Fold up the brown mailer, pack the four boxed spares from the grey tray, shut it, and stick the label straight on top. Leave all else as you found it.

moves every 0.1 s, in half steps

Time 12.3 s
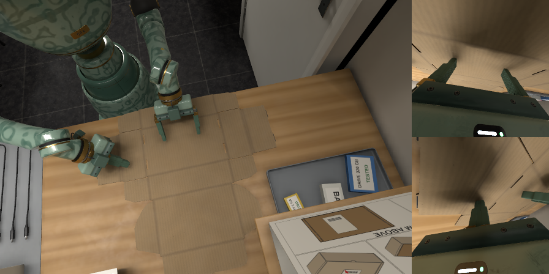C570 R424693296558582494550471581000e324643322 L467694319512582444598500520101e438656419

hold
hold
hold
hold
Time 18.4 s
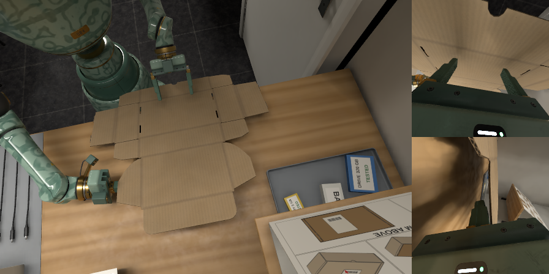C570 R441679276598521505517409537000e343643326 L462691352515566426598499519099e429664460

L518484417494500500500
L513496435
R500496504500498500500 L507508456496500500500
R500496506500494500500 L503516480
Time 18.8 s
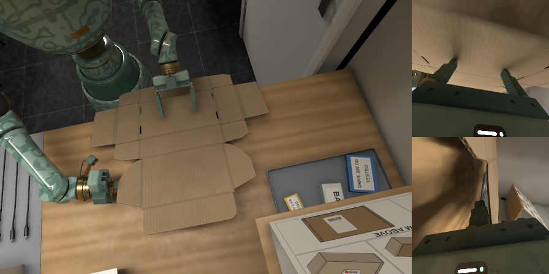C570 R441679277598521506517409537000e343643326 L466690337515563424598500519099e433664447

R500496506500490500500 L500522494
R498496506502490500500 L500528496
R498496504502494500500 L500528498
hold
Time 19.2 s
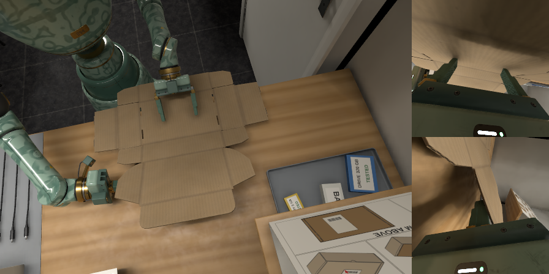C570 R440679278597521512515409538000e345642324 L466693335515562423598500519099e433664446

R502496500
hold
hold
R496474524502494500500
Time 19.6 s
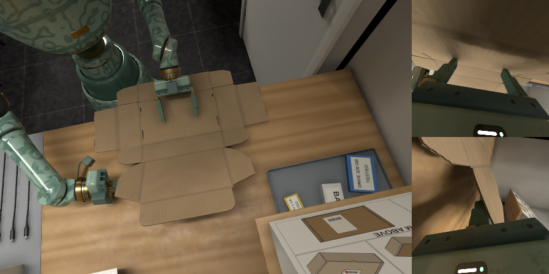C570 R440679278597521512515409538000e345642324 L466693335515561422598500519099e433664446

R490450549504488500500
R487452569502488502500 L500512504
R486466579498488500500e431518509
R488478585496488500500
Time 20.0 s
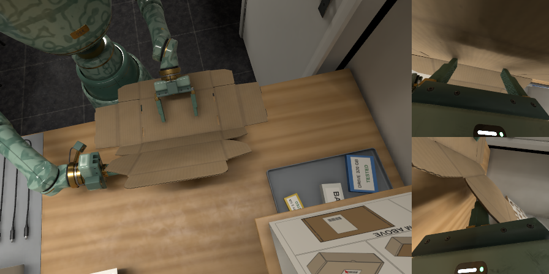C570 R437669291596522520513409539000e330646326 L466694335515562423598500519099e433664446

R487486587496490500500
R488494585492494499500
R488504583490494501500
R488516579486496505500
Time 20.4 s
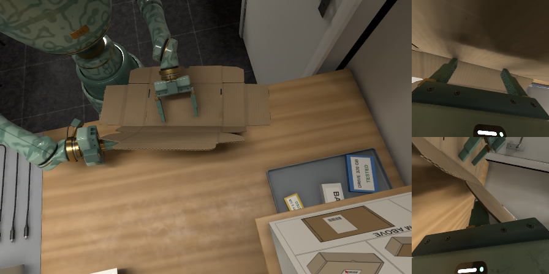C570 R434668310594524523512411545000e319649330 L466694335515562423598500519099e433664446

R491522572484500505500
R492522560486502505500
R492522548488500505500
R495524538488500505500
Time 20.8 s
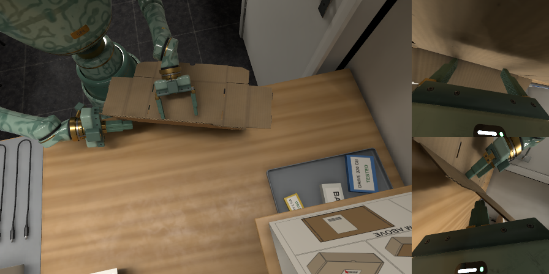C570 R432672321594529519515417553000e312651334 L466693336514562422598501518099e434664446

R495526534490500505500
R498520524494498504500
hold
R504504504500498502500
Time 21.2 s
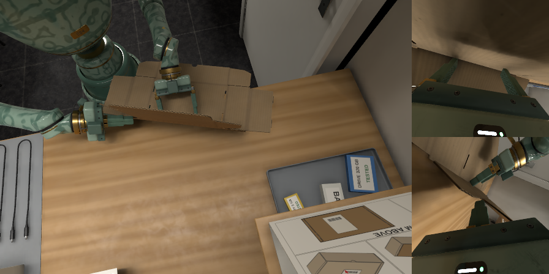C570 R431675326593532516517421558000e310652336 L466693336513562422598501517099e434664447

hold
R502502502
hold
Le510496501
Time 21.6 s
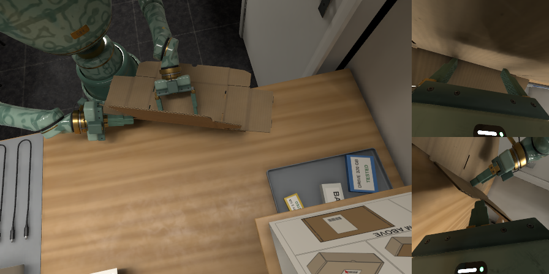C570 R431675327593533516518421559000e310652336 L466693336513562422598501517099e434664446

Le536492507
L500512500e547490510
R502502498 L500512498e544490505
R503502486504500498500 L499514492506496500500e517494491
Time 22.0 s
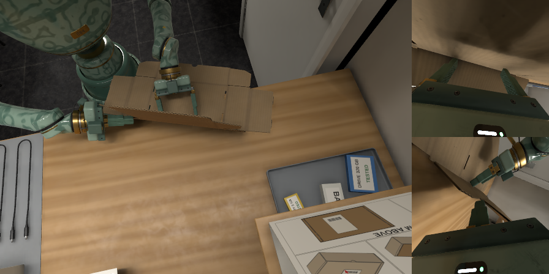C570 R431676327593533516518421559000e310652336 L466693336514562423598500518099e444661449

R504500474508502497500 L497514486508492501500e488502475
R505496464508502497500 L495516482510488501500e472506466
R505494456508500497500 L496516480510486501503
R506490448508500497500 L496514478512486503500
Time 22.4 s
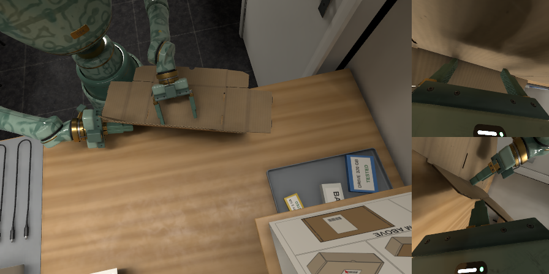C570 R431676320594530517517417554000e312651334 L465694332519565426597500525098e441662443

R506488442508500495500 L496514478512486503500
R509484436508500495500 L494516477512484503500
R509484436510500495500 L494516479512484503500
R509484434510500495500 L495516482514486503500
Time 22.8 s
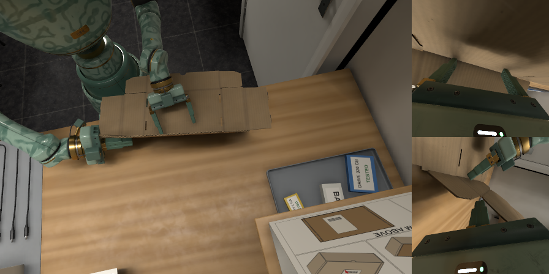C570 R433674307594526520514414548000e318650331 L464694326525570433594500535101e434662434

R511490437510500497500 L497514482512486503500
R513490437510502497500 L495514482510486505500e487492463
R513490437510504497500 L493514483510488505500e494490467
R514492441510506499500 L493514485508490505500
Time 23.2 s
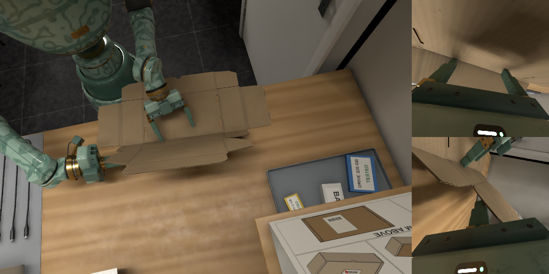C570 R435671293595522521512410541000e327647326 L464694322530574440590500544101e431660425

R514500441510508499500 L495512488506492502500
R512516443504510500500
R510532447500510500500
R508544452498512502500 L498512502
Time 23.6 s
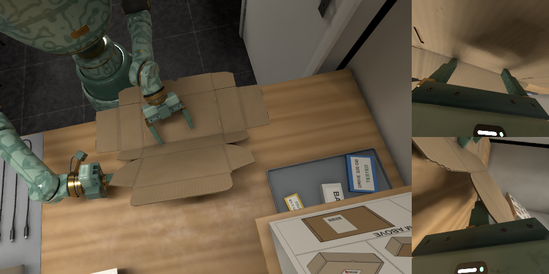C570 R438674281597520516513408537000e338643324 L463694320531576443588500548101e430659422

R505544460498512502500
R502530478
hold
R500504498
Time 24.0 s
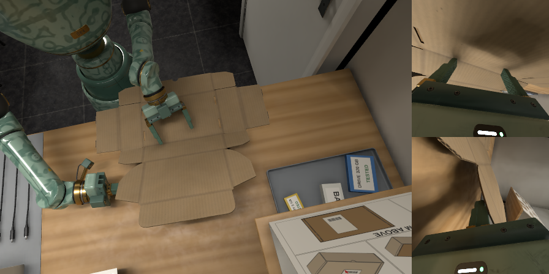C570 R439680276597520511515408537000e346640323 L463694320531576443588500548101e430659422

hold
hold
hold
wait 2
R500502498
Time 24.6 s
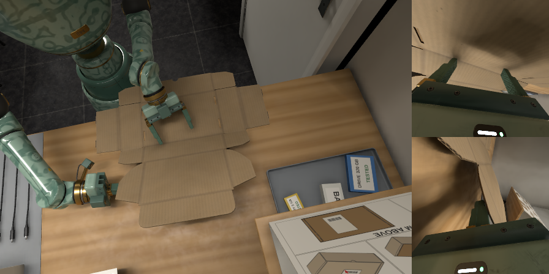C570 R439680276597521511515408537000e346640323 L463694320531576443588500548101e430659422

hold
hold
L498510504
R506498506 L493494512502502502500
R509496513500498500500 L484478521500506500500
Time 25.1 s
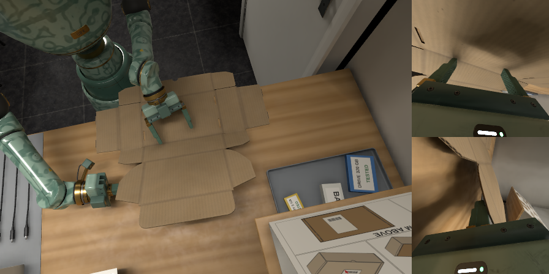C570 R439680276597521511516408537000e346641323 L463694321530576443588500547101e429659423

R511492515 L464476525492518497500
R513492515500498500500 L444488528484528495500
R507496511 L436498527482534495500
L436500527482534495500
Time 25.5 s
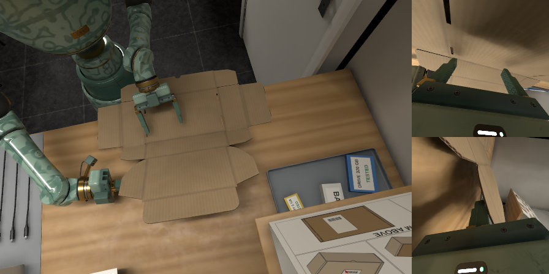C570 R442679279597521512515408537000e346641324 L452690326521570431595500530101e429663435

L444506524484528497500
L456512519488522497500
L475524510494514498500
L492530503
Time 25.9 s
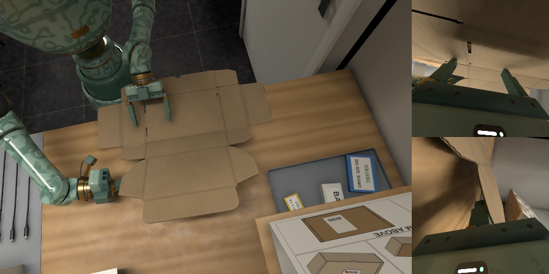C570 R441679279597521512515408537000e345641324 L443693330511563423599500514101e432664444

L498520500
L500516504
R502502500
L502516502
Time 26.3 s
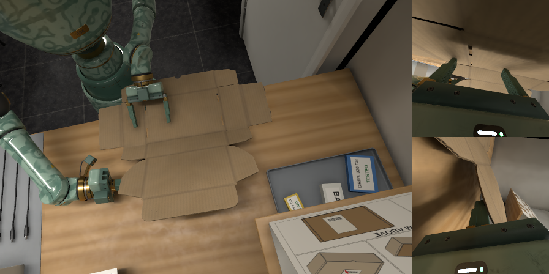C570 R441679279597521512515408537000e346641324 L443694330511561422599500514101e433664445

hold
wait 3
R502498498
hold
hold
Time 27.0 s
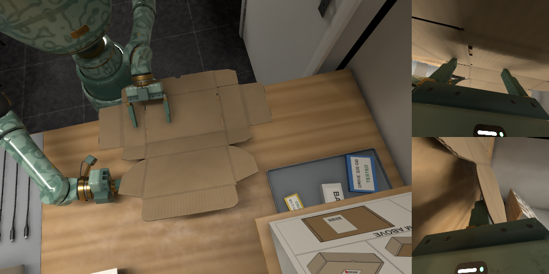C570 R442679279597521512515408537000e346641324 L443694330511561422599500514101e433664445

hold
R496496528502496500500
R492488558502492500500
R489478565500490500500
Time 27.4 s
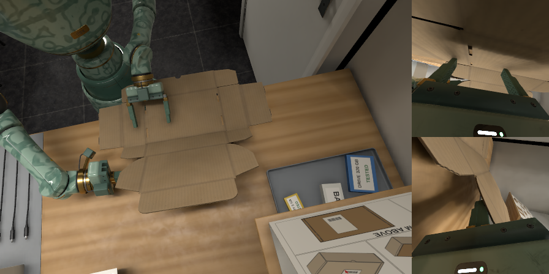C570 R440677287596521516514408537000e340645326 L443694330511561422599500514101e433664445

R491468562500490500500e442514504
R492464558498490500500
R492466560496492500500
R491470566494492500500
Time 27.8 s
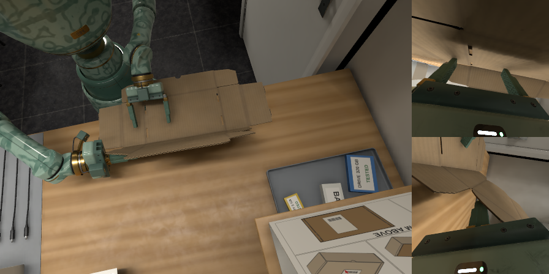C570 R438670300595522521512409540000e328647327 L443694330511561422599500514101e433664445

R489476563494492500500
R493486540
hold
hold
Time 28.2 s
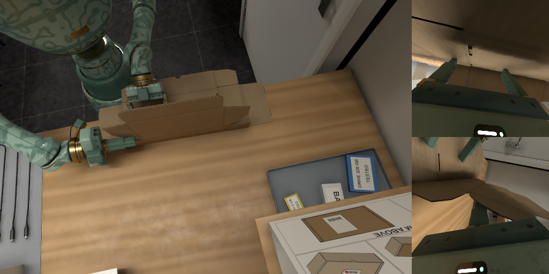C570 R437667307595523523511410542000e322648328 L443694330511561422599500514101e433664445

hold
R498502528496500502500
R496504556492500503500
R495514568490502505500
